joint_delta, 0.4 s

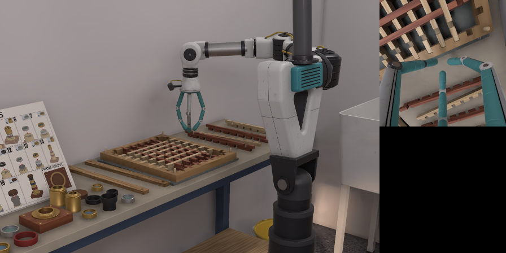R joints 98 45 -97 82 -87 86 -89, 603 -213 77, 0 0 -100, 59 -80 0, 23, tips 0 -18 199, 15 9 199, -16 9 199. Torso joints 306. Base. Camera -864 1458 689, 64 -73 -26, -75 -66 0

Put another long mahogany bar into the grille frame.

R486636488538486482729500t500500500i500500500m500500500 T504 B500500500
